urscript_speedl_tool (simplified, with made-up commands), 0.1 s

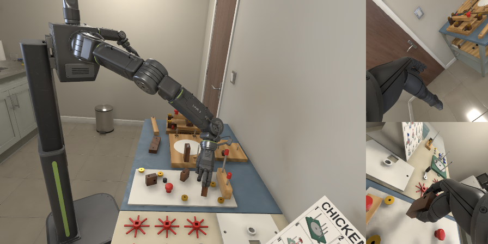R 136 502 612, 0 100 0, -19 0 -98, 39, tips 12 11 105, 20 63 105, 5 63 105, -8 33 50, -18 33 45. L -386 266 1721, 0 100 0, -100 0 3, 81, tips 13 10 103, 18 -89 104, 3 -90 105, -11 -90 102, -24 -88 86. Base. Camera 1469, 4 41 91, 100 -10 0

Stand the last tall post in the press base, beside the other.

right: speedl(in_tool([-0.003, 0.004, -0.201, 0.00, 0.00, 0.00]), a=5)
right: rq_move(178)
right: set_thumb([0.000, 0.000, 0.000])
right: set_index([0.000, 0.000, 0.000])
right: set_middle([0.000, 0.000, 0.000])
right: set_ring([0.000, 0.000, 0.000])
right: set_little([0.000, 0.000, 0.000])
left: speedl(in_tool([0.000, 0.000, 0.000, 0.00, 0.00, 0.00]), a=5)
left: rq_move(0)
left: set_thumb([0.000, 0.000, 0.000])
left: set_index([0.000, 0.000, 0.000])
left: set_middle([0.000, 0.000, 0.000])
left: set_ring([0.000, 0.000, 0.000])
left: set_little([0.000, 0.000, 0.000])
set_base([0.000, 0.000, 0.00])
